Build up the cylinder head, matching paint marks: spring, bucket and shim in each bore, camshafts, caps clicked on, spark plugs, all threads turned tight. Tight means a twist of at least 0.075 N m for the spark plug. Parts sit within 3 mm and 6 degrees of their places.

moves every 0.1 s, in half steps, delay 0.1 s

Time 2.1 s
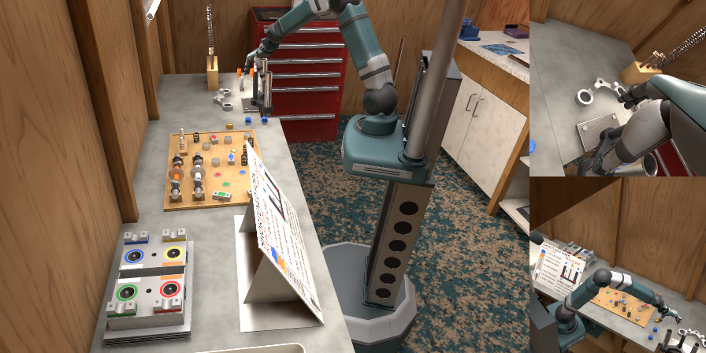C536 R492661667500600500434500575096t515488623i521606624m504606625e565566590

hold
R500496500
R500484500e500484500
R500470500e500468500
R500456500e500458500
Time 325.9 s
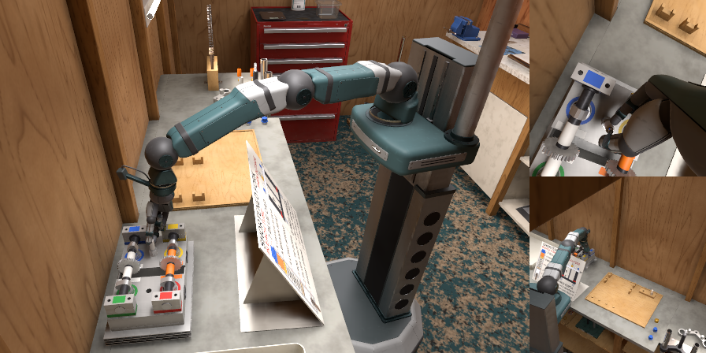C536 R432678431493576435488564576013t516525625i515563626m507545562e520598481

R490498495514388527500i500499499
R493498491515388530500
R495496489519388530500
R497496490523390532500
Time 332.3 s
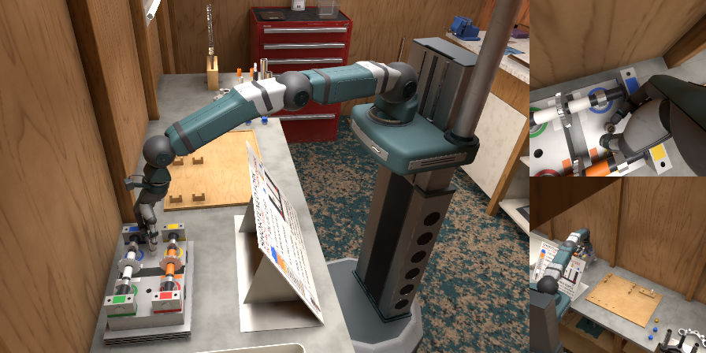C536 R431679430525583450428550548007t515531625i516564625m506543568e519599482

Rt500504498i500497499
Rt500508497i501491498m500500499
Rt501514495i502486496m500500497
Rt501517494i502486496
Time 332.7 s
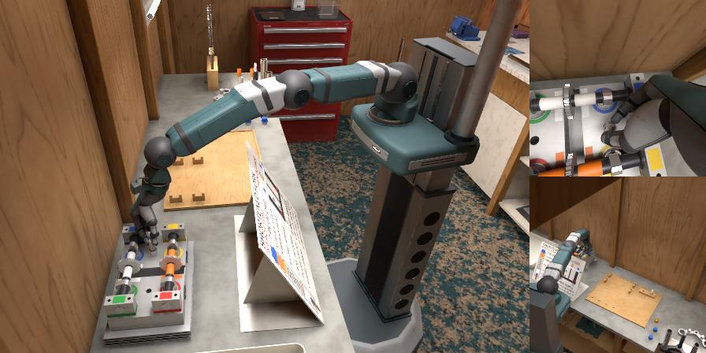C536 R431679430525584452425549545003t516534624i516561624m506543573e519598482

Rm500500497
Rt501517494m500500497
Rm500500497
Rm500500497
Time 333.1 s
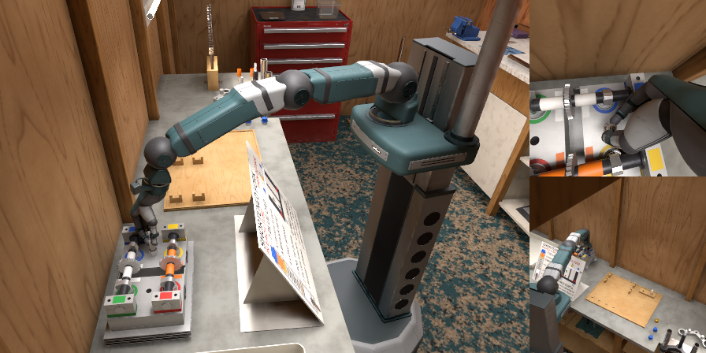C536 R431679430525584452425549545002t515535624i516560624m506544569e519598482

Rm500500497
hold
Rt502520492i502485494m500500497
Rt503530486i504476489m500501498
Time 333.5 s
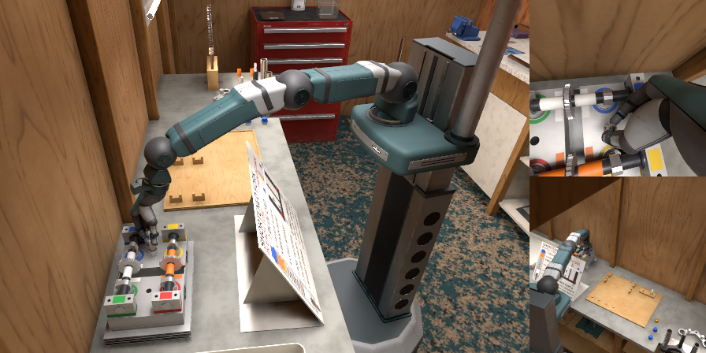C536 R431679430525584452425549545002t515535624i516560624m507544566e519598482

R500500502500506498500t504532485i505474488m500501498
R502500504497526492500t504532485i505474488
R503500506493550485500
R507502507491562483500t505533484
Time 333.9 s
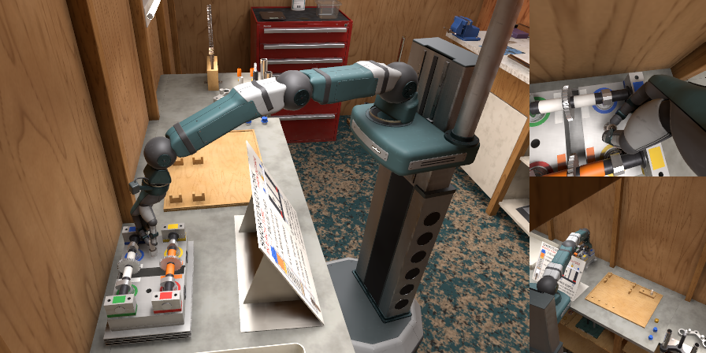C536 R431679430522582447433552553002t515534624i516559624m507545563e519599482

R509502507491566483500
R512502505493566483500
R514502503493566483500
R514502499493566483500
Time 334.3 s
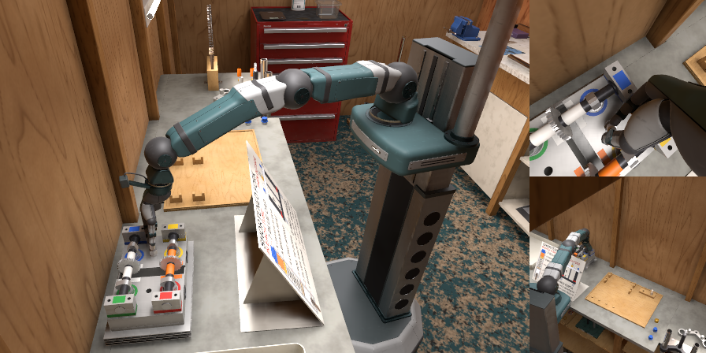C536 R431680431503577436469562572004t514532625i516559624m507545563e519597481

R516500497495566486500
R518500496495566488500
R519500494495566488500t511536483i504475488m500500499
R519500492497566490500
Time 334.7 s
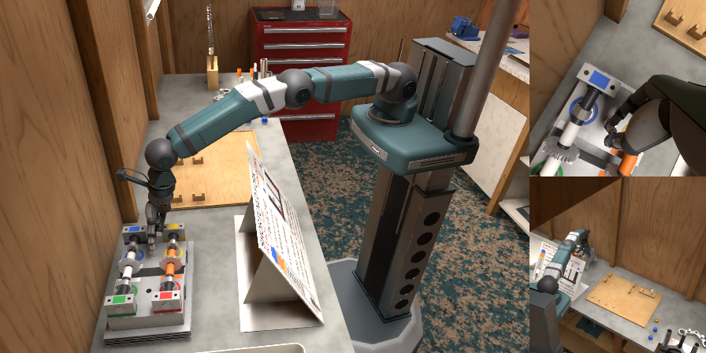C536 R431680431478574437510566574004t508532624i517559624m507545563e520597480

R519500490497566492500
R517500487495566493500t512534485i503474487
R517504487494564495500t510525491i501478490
R515502487496542498500t505508498i500493497
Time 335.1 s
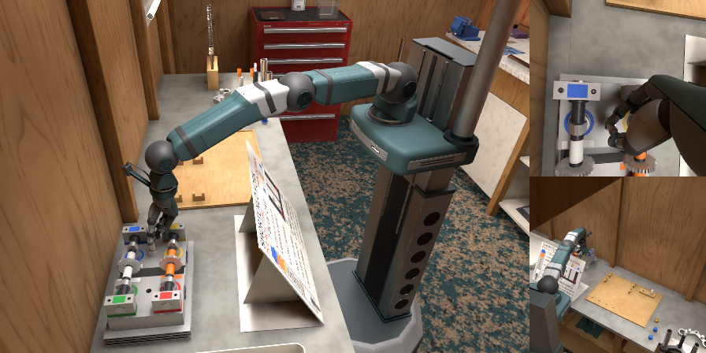C536 R431679431456574450546567559001t503535623i519558625m507545562e521599478

R515500485t504498501i500502500
Rt505496501i500505501
Rt504495501i500507501
Rt506491501i498511501m500499505
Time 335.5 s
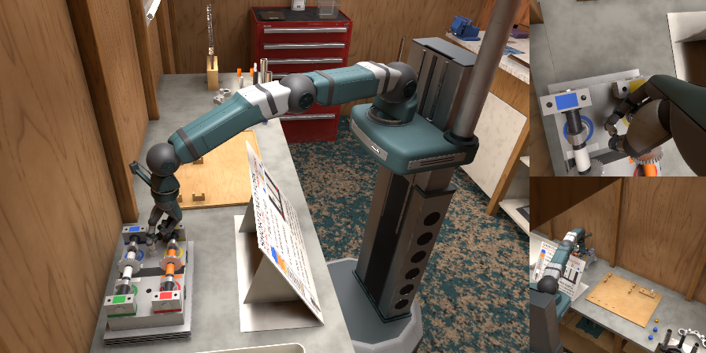C536 R433680430450574455553567552006t506532624i519561625m507545562e522598477

R500502498500502500500t507493500i498512500m500499506
Rt506496500i496505500m500501507
R500500502t504500500i497499500m500500506
Rm500500506
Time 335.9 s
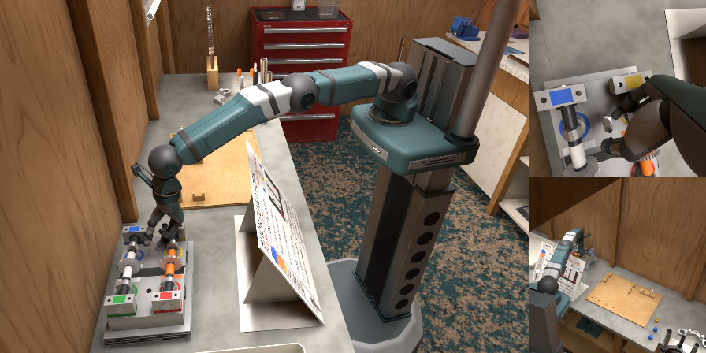C536 R433680430450574455553567552018t513525624i516570625m507544570e522598477

Rt502501500m500499505
hold
Rm500500501
R500496498
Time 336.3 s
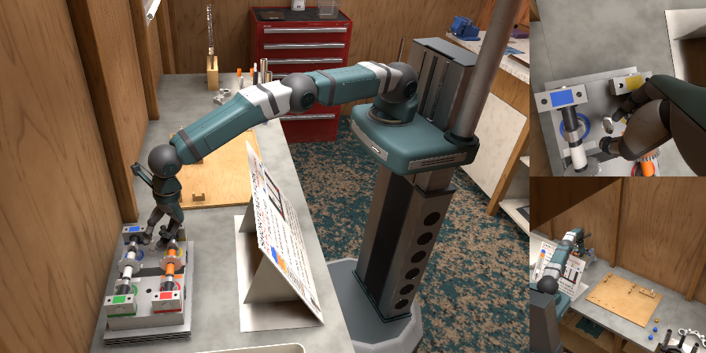C536 R433680430450574456553567552015t515525624i515569626m507543575e522598477

R500480498
R500460500
R500442500
R502434502
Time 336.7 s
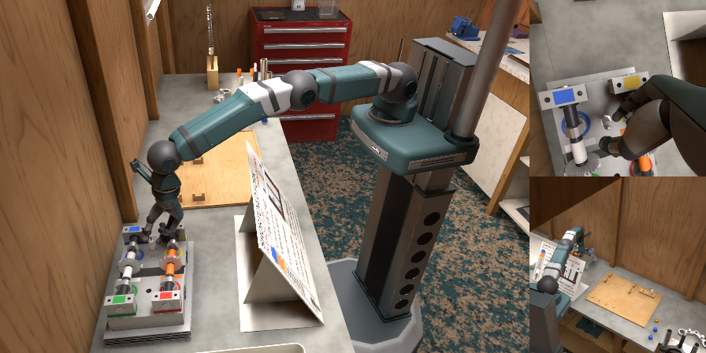C536 R433674430450574455553567552015t515526624i515569626m507543575e522594477

R500438500
R500452500
R500476500500500500500
R500492500
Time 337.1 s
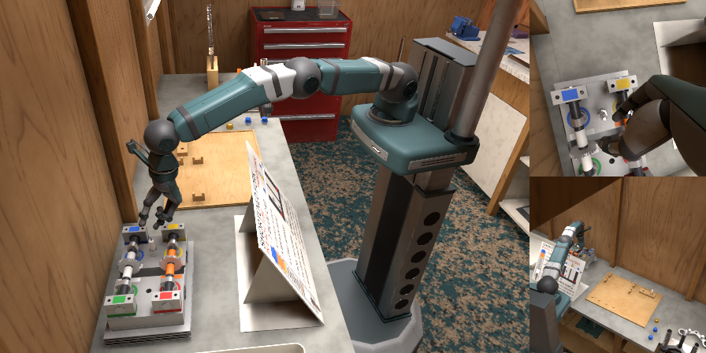C536 R433662430450574455553567552015t515526624i515569626m507543575e523588478

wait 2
Rt500499500i500502500
Rt500491502i500511502m499501509
Rt500478502i503523502m498514534
Rt500468500i506530499m497541547
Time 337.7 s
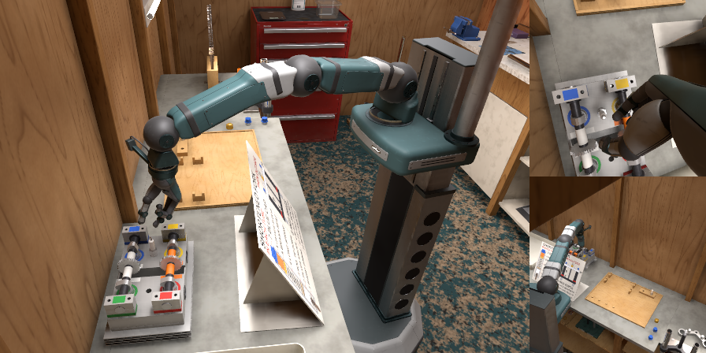C536 R433662430450574455553567552024t515521625i515576627m506543581e523588478

Rt501473498i508524497m499558538
Rt500482497i506515497m502542518
Rt500492498m503524502
Rm502511499
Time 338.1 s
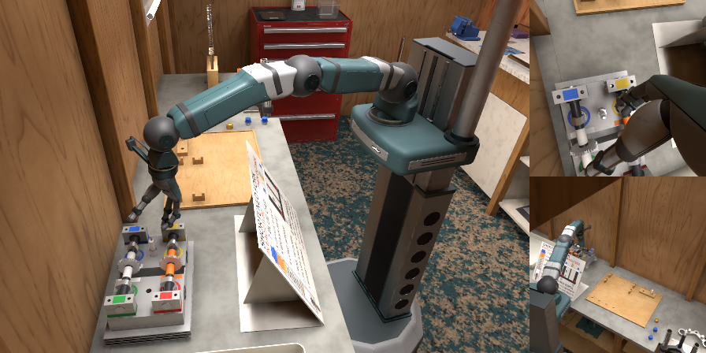C536 R433662430450574455553567552096t515490624i523605625m505597627e523588478

hold
hold
R500500502500490502500t500511502i500488501m500489500
R498502502499478506500t500516502
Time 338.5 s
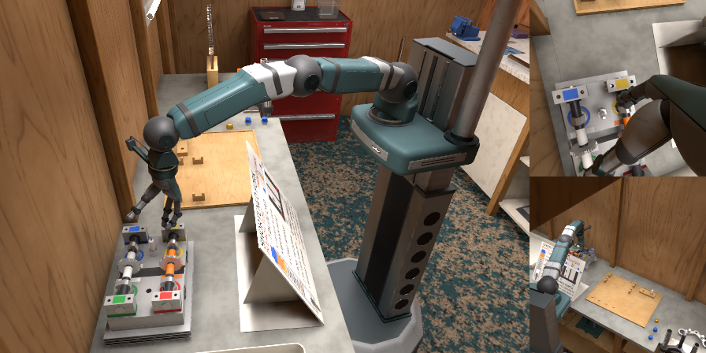C536 R433662430450574455553567552096t515488623i524604625m507605626e523587478

R498502504499466508500t500515501i500489500m500489500
R498504504501456510500t500510499i500491499m500489499
R496504504503450512500t500509500i500490500m500488500
R496506504503446514500t500512500i500489500m500488500
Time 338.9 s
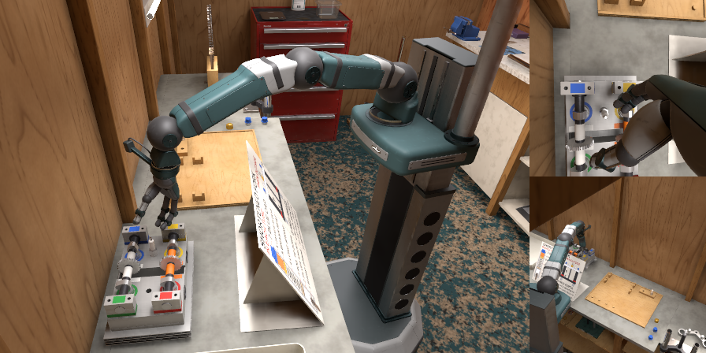C536 R433663430460571443532570564067t515506624i523588625m507589625e524582480

R496506504505446516500t500512500i500488500m500488500
R496504504505446516500t500510500i500489500m500488500
R496504502507444517500t500509500i500488500m500488500
R496504500509444517500t500509500i500494500m500495500
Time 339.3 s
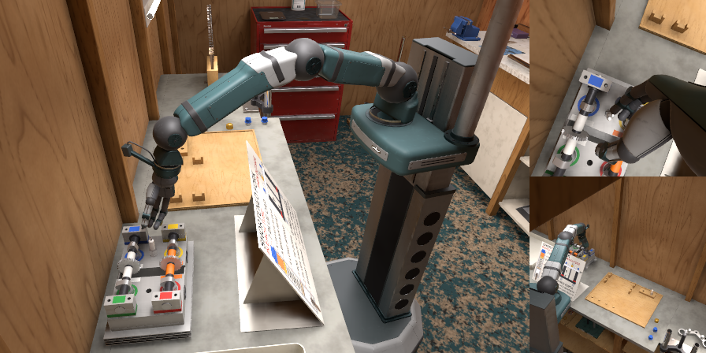C536 R433664430477570432496569572040t515519625i523574626m506574625e524578482

R496504502509446517500t500503500i500495500m500495500
R496504502510446519500t500504500m500497500
R496504500512444519500t500505499i500495499m500496499
R496502498512446519500t500503500i500499500m500499500
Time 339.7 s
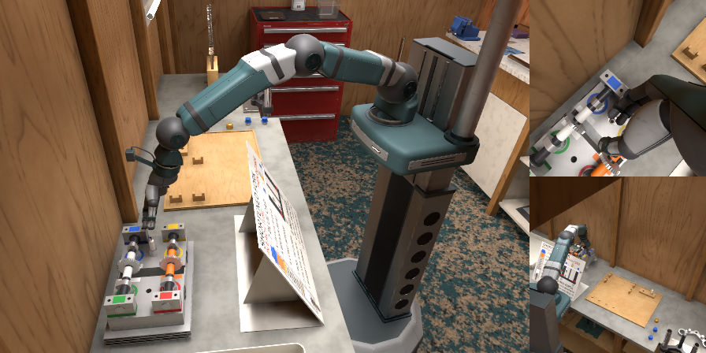C536 R433665430496573432457561567027t515525625i523567626m506567625e524577483

R496504498514446519500t500501500
R498504498514446519500
R498504498516446522500
R498502496516446522500
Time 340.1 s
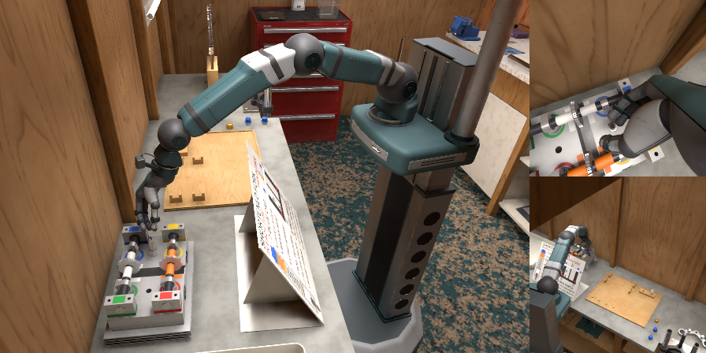C536 R433666430511580442426546549024t515527625i523566626m506567625e524577484

R498502496518446522500
R498502496518446522500
R500502496520448522500
R501502494520448524500
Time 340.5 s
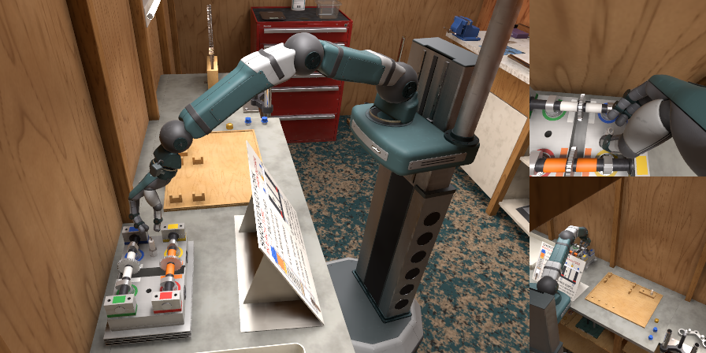C536 R432667430517590459406527519024t515527625i523566626m506567625e524576483

R501504494522448524500
R503504494524448524500
R502504496524448524500
R502504496524448526500
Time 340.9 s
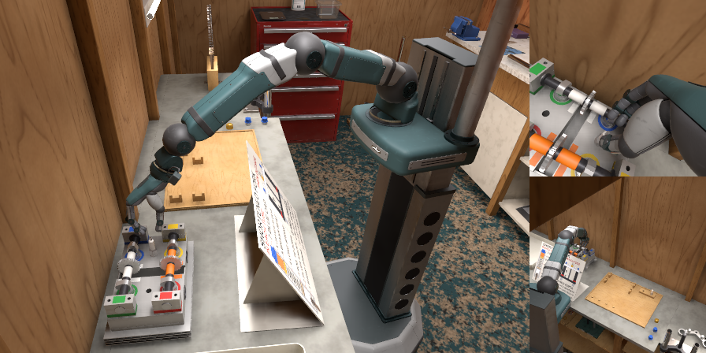C536 R433668429512597481402509484024t515527625i523566626m506567625e525575482

R505506494526448526500
R505506494526450526500
R505504494528450527500
R506504497528452527500
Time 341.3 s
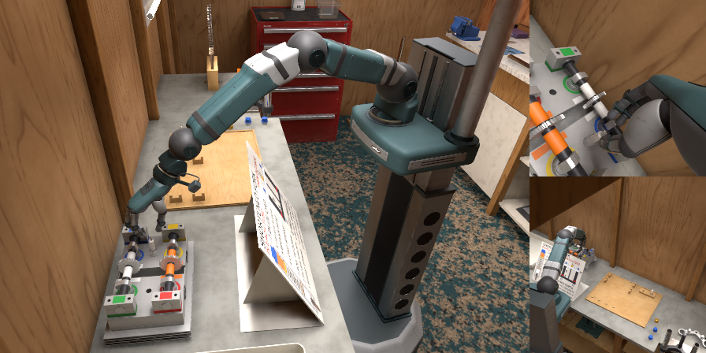C536 R432670429495600502414497449024t515527625i523566626m506567625e526574481

R506506497528452529500
R504506496530454529500
R504508496528456527500
R506508499526462524500
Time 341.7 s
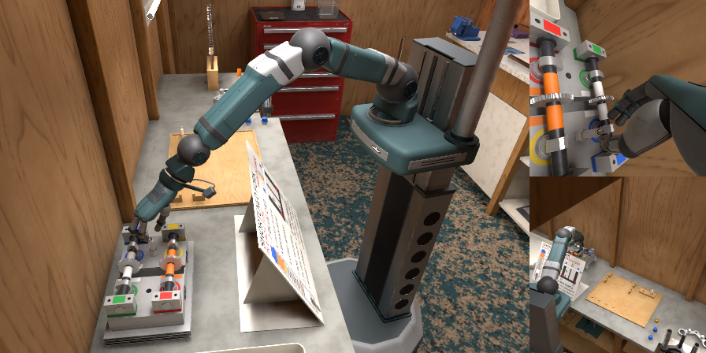C536 R433670429471594517438495422024t515527625i523566626m506567625e528572480

R504506498520470520500
R502502498515478515500
R502502500
hold
